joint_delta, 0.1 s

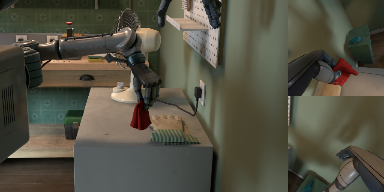R joints 146 -2 73 61 93 93 -161, 504 145 425, 0 0 -100, 97 25 0, 93, tips 15 -10 122, 21 103 119, 4 105 123, -13 105 119, -28 101 98. L joints 96 122 93 112 -39 -87 -22, 340 488 121, -2 1 -100, -82 58 2, 0, tips 17 -44 122, 21 -61 122, 4 -52 125, -13 -49 119, -28 -52 107. Torso joints 826. Camera 592 -723 501, -20 94 -27, 98 21 2

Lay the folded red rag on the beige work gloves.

L526514473478488569485500t500485492i500507498m501509496r500500500l500500500
